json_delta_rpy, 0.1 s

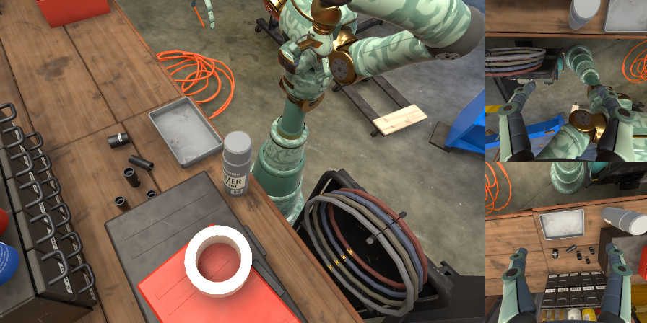R 356 -39 431, 0 0 -100, 0 100 0, 83, tips 0 -49 96, 0 49 97. L 267 240 436, 0 0 -100, 0 -100 0, 67, tips 0 40 97, 0 -39 97. Camera 615 538 815, -30 -43 -85, -86 51 4

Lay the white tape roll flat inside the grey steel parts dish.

{"left": {"grip": 0.65, "thumb": {"thumb_x": 0.0, "thumb_y": -1.9, "thumb_z": 0.0}}}
